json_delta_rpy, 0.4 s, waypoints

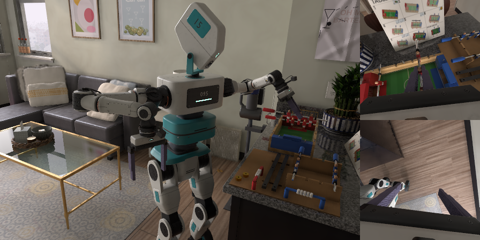R 287 -389 78, 0 0 -100, 0 -100 0, 128. L 367 514 181, 60 23 -76, 36 -93 0, 12. Base. Camera 1158 -855 655, -77 54 -34, 57 82 2

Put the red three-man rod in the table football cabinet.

{"right": {"position": {"x": 0.0, "y": 0.0, "z": -0.2}}, "left": {"position": {"x": -24.7, "y": 21.4, "z": -54.0}, "rotation": {"roll": 0.1, "pitch": 0.5, "yaw": 6.4}, "grip": 0.00}, "base": {"forward": -0.3, "left": 0.0, "turn_left": 0.0}}
